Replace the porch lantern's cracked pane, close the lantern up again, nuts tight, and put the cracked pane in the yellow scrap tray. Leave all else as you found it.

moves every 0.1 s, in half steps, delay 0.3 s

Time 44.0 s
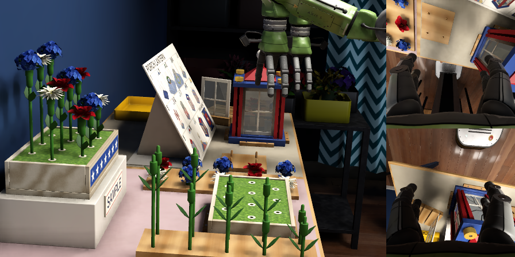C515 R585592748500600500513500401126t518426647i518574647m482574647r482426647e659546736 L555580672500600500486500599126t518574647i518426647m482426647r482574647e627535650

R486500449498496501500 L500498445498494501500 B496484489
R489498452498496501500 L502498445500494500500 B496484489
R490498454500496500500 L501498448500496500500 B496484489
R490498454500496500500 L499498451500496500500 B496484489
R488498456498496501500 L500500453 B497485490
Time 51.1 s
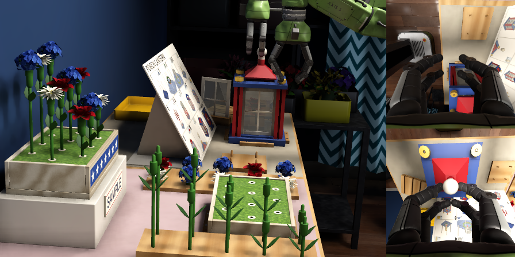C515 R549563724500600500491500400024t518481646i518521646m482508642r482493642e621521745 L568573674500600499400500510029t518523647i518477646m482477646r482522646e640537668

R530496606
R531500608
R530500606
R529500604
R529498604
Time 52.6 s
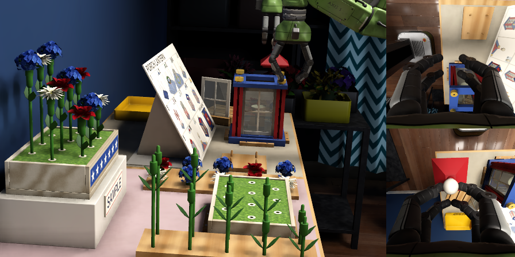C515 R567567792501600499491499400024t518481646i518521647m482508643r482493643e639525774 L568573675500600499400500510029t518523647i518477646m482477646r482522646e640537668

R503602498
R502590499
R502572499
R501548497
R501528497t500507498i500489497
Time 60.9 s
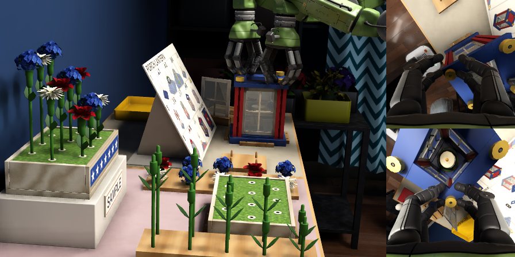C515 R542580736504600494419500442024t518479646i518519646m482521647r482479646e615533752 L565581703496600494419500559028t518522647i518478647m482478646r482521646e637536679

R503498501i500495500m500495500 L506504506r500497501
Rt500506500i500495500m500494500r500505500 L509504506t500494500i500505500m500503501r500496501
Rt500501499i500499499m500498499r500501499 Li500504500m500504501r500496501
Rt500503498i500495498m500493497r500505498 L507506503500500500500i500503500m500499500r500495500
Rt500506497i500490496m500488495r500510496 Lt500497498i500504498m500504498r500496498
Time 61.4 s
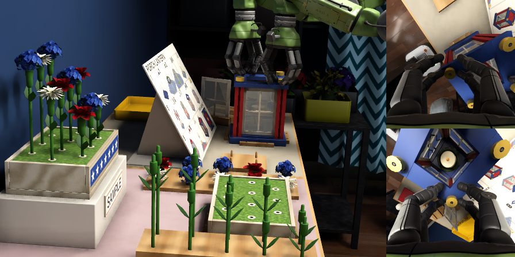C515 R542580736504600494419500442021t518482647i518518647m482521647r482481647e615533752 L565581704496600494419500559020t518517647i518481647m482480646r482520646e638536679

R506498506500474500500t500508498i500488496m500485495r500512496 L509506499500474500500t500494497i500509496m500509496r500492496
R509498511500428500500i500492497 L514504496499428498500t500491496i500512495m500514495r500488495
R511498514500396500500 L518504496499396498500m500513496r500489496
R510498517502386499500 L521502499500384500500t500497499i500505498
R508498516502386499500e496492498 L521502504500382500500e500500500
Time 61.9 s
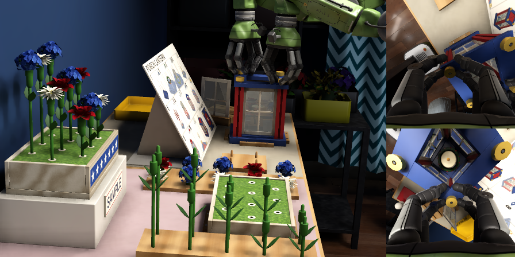C515 R543581737505600495428500430002t518489644i518508643m482519646r482484646e615533753 L566581704497600494411500546006t518511645i518489644m482482645r482517645e638537679

R504498518500386500500e496500498 L520502506499384498500t500505502i500494503m500502500r500497500e500486500
R502498518500384500500e497502502 L520502509499384498500e500486500
R498498515500384500500e497502499 L519502512499382498500t500502501i500496501m500504499r500495499e500490500
R495498515500384500500e496500498 L516504514499382498500t500496499i500504498m500510497r500489497e500494500
R493498511500384500500r500511496 L512504516502384499500t500495498i500507497m500511496r500487496e497500499
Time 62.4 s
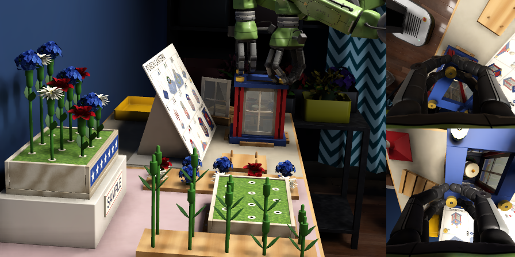C515 R544581741507600501515500401000t518491644i518506642m482519646r482484646e615532752 L570581704503600494411500455000t518509644i518493643m482483645r482518645e638537679

R491498508501384502500e500494500 L510502517502384499500e497504499
R490498506501384502500 L508502516501384497500t500507502i500492503m500501501r500496501e494510501
R489498505500384500500 L504502518501384497500t500507503i500491504e492514502
R488498500500384500500 L500502519502382499500m500502501r500495501e494516501
R488498496500384500500 L496504517502382499500m500504500
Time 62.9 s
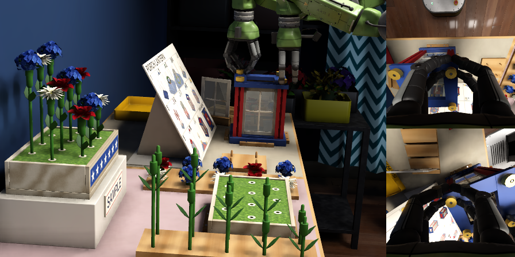C515 R541580744502600506594500466000t518491644i518506642m482518646r482483646e615532752 L572581707506600500498500400000t518508644i518494643m482484645r482518646e638536679

R490498492500384500500 L494506513502384499500r500494500
R492498491498384501500 L493506511502384499500m500505500
R494498487498384501500 L491506508502382499500m500506499r500494499
R498498489498408501500t500499500i500501501m500490496r500511496 L493506507502408499500t500506500i500494500m500500499r500500499
R501498494500454500500t500494501i500507502m500497498r500505498 L498506504502454499500t500508500i500492500m500498499r500504499
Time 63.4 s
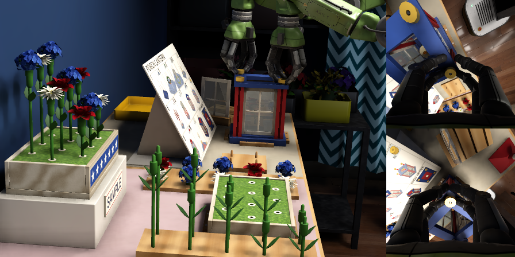C515 R537580743496600506574499567000t518491644i518506642m482516646r482481646e615530752 L570580711502600506587501451013t518515647i518485647m482482647r482517647e637541680

Rt500488502i500514504m500504500r500498500 Lm500497499r500505499
Rt500488503i500515504m500507501r500496501 Lm500496500r500505500
Rt500492502 Lm500496500
Rr500497501 Lm500496500
Rt500499500r500499500 Lm500496501
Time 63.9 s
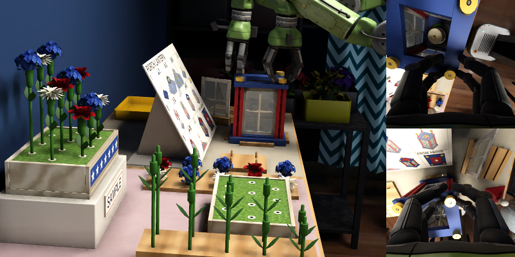C515 R536580741493600502520500598011t518485645i518512644m482518646r482480646e615529752 L567581712499600506599501512027t518522647i518479647m482481646r482520646e636545681

Lm500496501
Ri500501500
R500500500 Lm500495502
hold
hold
Lm500495502
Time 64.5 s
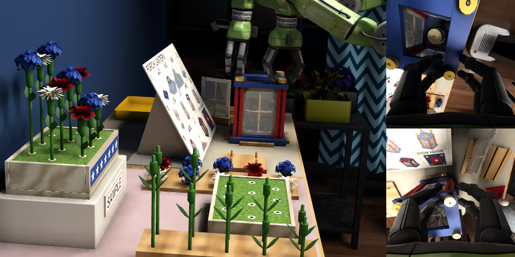C515 R536580741493600502521500598029t518477647i518523647m482523647r482477647e615529752 L568581712499600506599501512029t518523647i518477647m482479645r482523647e636545680

hold
R502496499 L503500498m500494502
R502490499498510501500 L502496496502510499500
R503486501498528501500 L504490495501528497500m500495502
R509490506500564500500 L509490495499566498500e501470497
R512494512500598500500 L514494496500600500500m500501500e505468497
R515496512500614500500 L519498493500614500500m500504499e507468496
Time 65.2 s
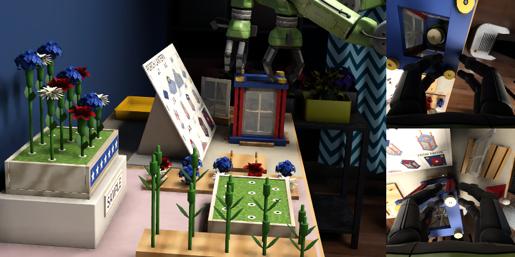C515 R535579741493600501530501595030t518477647i518523647m482523647r482477647e615529752 L568580712500600507600500503029t518523647i518477647m482474648r482523647e635544680

R516498511502618499500 L518500491500616500500
R516498507502618499500 L514498489500618500500m500503499
R518500503500616500500 L510498487500618500500
R519498500500618500500 L507498484500618500500
R520498497500618500500 L504500483500618500500
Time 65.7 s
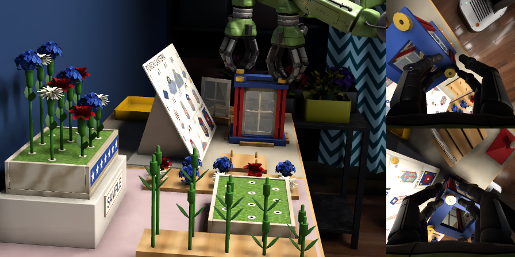C515 R538578744497600507594500535030t518477647i518523647m482523647r482477647e615529752 L571580710505600504564500423029t518523647i518477647m482476647r482523647e637537679

R517498494500618500500 L499498484500618500500
R515498491500618500500 L498498485498618501500e500468500
R513498487500618500500 L493498485498618501500e500470500
R512498485500616500500e496504498 L493500488500618500500e500484500
R507498484500616500500e494500499 L489498490500618500500
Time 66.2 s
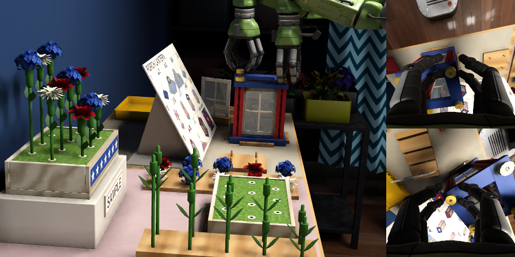C515 R542578743504600505574500433030t518477647i518523647m482523647r482477647e615531752 L572580705506600498460500408029t518523647i518477647m482477647r482523647e639531679

R504498483500618500500e494498499 L487498494498618501500
R499498484499618498500e497496499 L486498499498618501500e497500502
R496498486500618500500e494492501 L486498504500618500500e497506502
R493498488500618500500e499494498 L487498506500618500500e497508499
R491498489498618501500e498498501 L488498507501618502500e497502499
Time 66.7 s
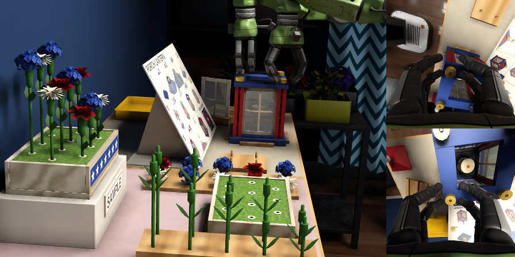C515 R544578738507600499474501404030t518477647i518523647m482523647r482477647e614532752 L568580703500600493400500495029t518523647i518477647m482477647r482523647e640525678

R490498495498618501500e498500501 L490500511500618500500e497502499
R488498496500616500500e499498503 L494500513500614500500e496504500
R490506499500598500500 L496506512501596502500
R493512500501574502500t500503500i500497500m500497500r500503500 L499512510501572502500t500497500i500503500m500503500r500497500
R498508501501540502500t500505500i500495500m500494500r500506500 L501508506500540500500t500495500i500505500m500505500r500495500
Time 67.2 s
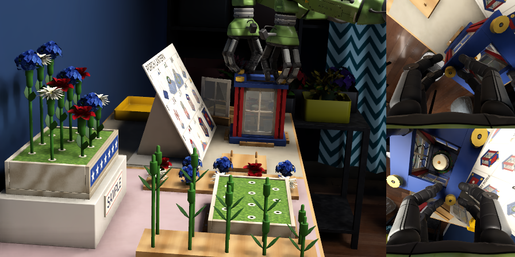C515 R540578736502600493402501479030t518477647i518523647m482523647r482477647e614531752 L564580705494600497450500587029t518523647i518477647m482477647r482523647e639526678

R502502499498514501500t500505500i500495500 L506506501500514500500t500495500i500505500m500505500
R503500501t500505500i500495500m500494500r500506500 Lt500495500i500505500m500505500r500496500
R503498501500500500500t500502499i500497499m500496499r500504499 Li500504500m500500499r500496500
Rt500504498i500493497m500491497r500508497 Lm500500499r500496500
R504500500500492500500m500491496r500508496 L502504496497490499500t500498499i500504498m500506498r500496499
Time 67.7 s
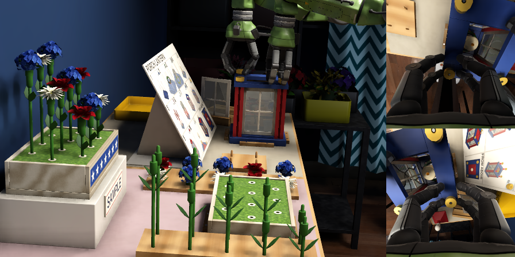C515 R539580735499600493403500524019t518483647i518518647m482519647r482481647e615532752 L563581707493600500493499600019t518517647i518482647m482480647r482519646e640526678

R510498501500452500500t500503499i500495498 L505504490497450499500t500496498i500507497m500511497r500493498
R514498501500408500500 L508504486500408500500t500496498m500511497
R518498503500388500500i500499500 L512504485500386500500
R519496507500384500500 L516504488500382500500
R518496510500384500500 L519504493500380500500r500493498
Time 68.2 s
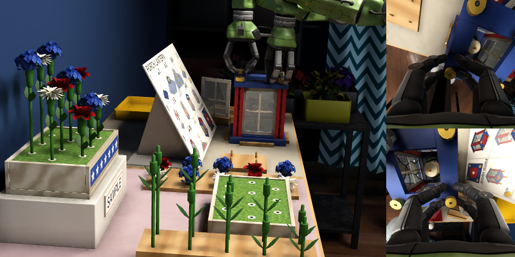C515 R540581735501600493401500490008t518487645i518511644m482517646r482482646e615532752 L564581705493600498460499592006t518512645i518490644m482479647r482518646e640528678

R516498514500384500500 L527504502501380497500
R512496516500384500500m500494498 L529504513503380498500t500499500i500501500m500514496
R508498521498382501500 L527506521502378499500r500497500
R499498522497382499500m500499500 L523510526501376497500i500501500
R490500518499382498500r500518496 L514512531502378499500t500499500i500501500
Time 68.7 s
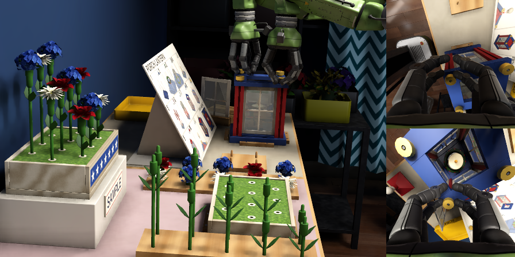C515 R544580737507600497452501413007t518487645i518511644m482512644r482476647e615531752 L566580700497600493402499520004t518511644i518491644m482481646r482512644e639531678

R481502514499382498500r500520495 L504514533502378499500t500505502i500493502m500496504r500504502
R479504511499380498500 L498514532502378499500t500505502i500493503m500489508e493518504
R479504508497380499500t500501500i500499500m500499500r500520495 L496512531502380499500m500480512e493508504
R481500507498382501500t500502500i500498500m500498500 L500502526500382500500m500492504r500494499e495502503
R489498497500382500500 L507500519500382500500m500497501r500490498e497506502
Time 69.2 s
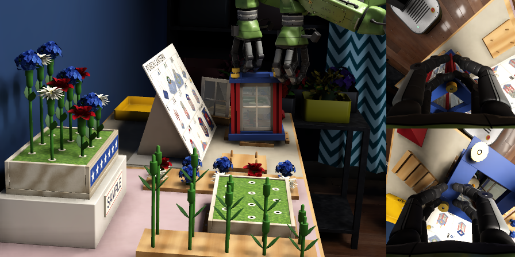C515 R545580742506600504554501416007t518487645i518511644m482510644r482476648e615527753 L573580703505600495437499423007t518513645i518489645m482497640r482515646e639535679

R494498487500382500500i500498500r500510498 L504494514501382502500r500488497e494510501
R492502479500380500500t500496502i500506503m500508504r500502501 L495496508503380501500m500497500r500496499e491512501
R486506481502380499500m500510505 L489502505502380499500r500500501e489514502
R484506486502382499500i500505502m500512505r500495502e497492499 L482502504500380500500r500502501e488520503
R488510491500384500500m500513505r500496501 L478504506499380498500
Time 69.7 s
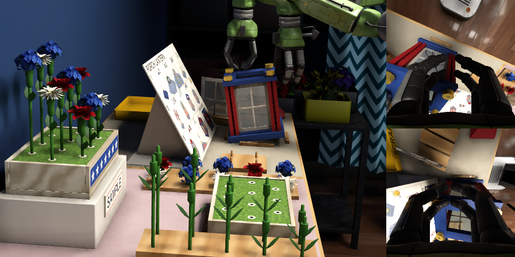C515 R539579745498600507598501519005t518489645i518510645m482506643r482490645e616524753 L573581710506600503548500412014t518515646i518485647m482485647r482513646e638538679

R492512491499384498500m500515505r500497501 L477504505501378497500
R497514488501392497500t500493502i500502500m500518506r500496501 L479504501501388497500t500502500i500497500m500488502r500503500
R502516487502430499500t500483503i500508500m500524505r500491501 L485504495501428497500t500508500i500491500m500479502r500508500
Rt500480503i500508500m500525503r500490500 L490504492501470497500i500483501m500480501
R504520495501494497500t500488501m500525503r500489501 Li500478503m500482501
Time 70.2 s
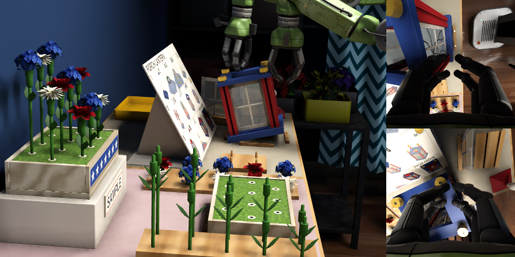C515 R535578742493600502540501591006t519492644i518515647m482510645r482483647e615521753 L569581712500600507599500490010t518515646i518489646m482490645r482515647e636543680

Rt500499500m500524503r500490501 Li500477503m500485501
Rt500504500m500505501r500497501 Li500480502
Rm500491499r500503500 Li500485502m500503500
Rm500487499r500505500 Lm500509499
Rt500502499m500490499 Li500493501m500510499
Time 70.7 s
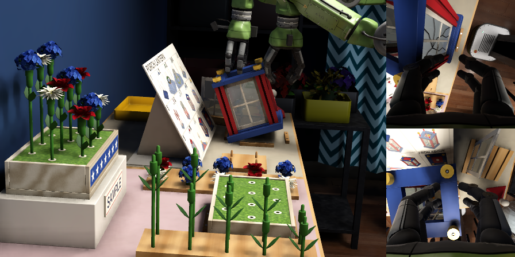C515 R535580740494600501520500598033t519474647i518523647m482537648r482472647e615521752 L568581711499600507599500511029t518523646i518478646m482468647r482523647e636546680

Rm500495499 Li500496501m500507500
Rr500504499 Li500497500
Rr500505499 Li500499500
R501494502m500498500 Li500500501
R503484501 Li500501500
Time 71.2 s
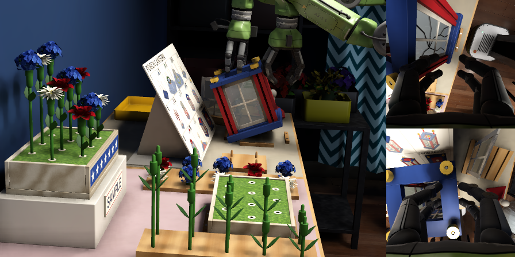C515 R535580740493600501520500598029t519477646i518523647m482524647r482474647e616521752 L568581712500600507599500511036t518523646i518470647m482476647r482523647e636545680

R503474501m500498499r500506498 Li500501500
R503470501m500498499 Li500501500
R503470501t500499500r500506498 L503500501
R503474501r500501500 L504502500i500499500
R503480501r500498501 L509502499
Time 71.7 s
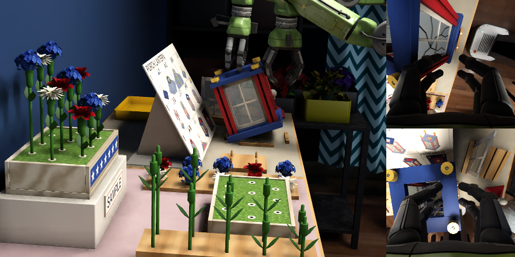C515 R535576740493600501520500598029t519478646i518523647m482523646r482478646e616519752 L568581711500600507599500511031t518523646i518476647m482477647r482523647e635545680

Rm500501500 L513504499
L518506498
Rr500499500 L521506499
Rr500499500 L521506499
L521508499
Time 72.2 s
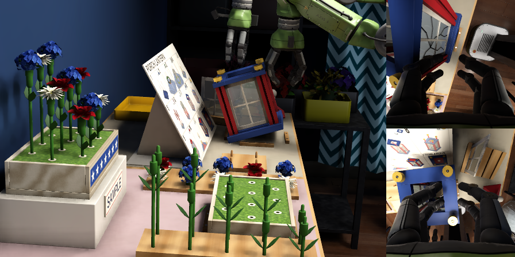C515 R535572741493600501520500598030t519477646i518523647m482523646r482478646e616517752 L570582711500600507599500511029t518523646i518478646m482477647r482523647e638547679

L520508497
L520510497i500496501
L520510497
L520510497
L520508497
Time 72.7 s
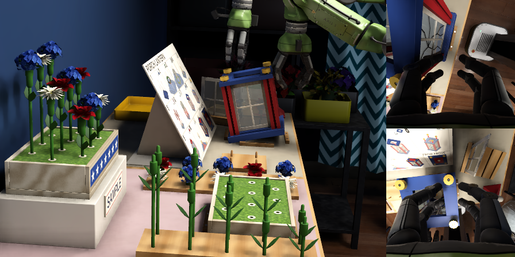C515 R536572741493600501520500598030t519477646i518523647m482523646r482477647e616517752 L575585711500600507599500511029t518523646i518478646m482477647r482523647e642549678

L520508497
L517508497
L515510498
L513508499i500496500
L512508497
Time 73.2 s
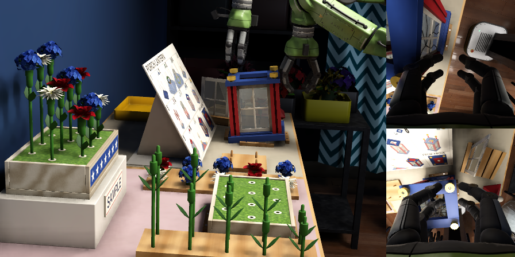C515 R536572741493600501520500598030t519477646i518523647m482523646r482477647e616517752 L581588710500600507599500511029t518523646i518478647m482477647r482523647e647552676

L512508497
L511508498i500495500
L509506499i500494501
L509506499
L511506498i500494501
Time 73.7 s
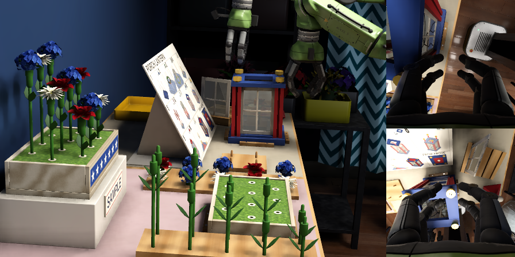C515 R536572741493600501520500598030t519477646i518523647m482523646r482477647e616517752 L584590710500600507599499511028t518523646i518479646m482477647r482523647e650553675

L511508498
L509506499i500499500
L511504498i500503500
L511504498
L509504499
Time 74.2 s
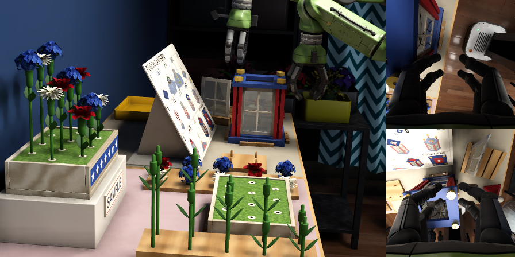C515 R535572741493600501520500598030t519477646i518523647m482523646r482477647e616517752 L586592709500600507599499511034t518523646i518473647m482477647r482523647e652555674

L509502499i500502500
L512502500
L516500499
L516500499
L513498499
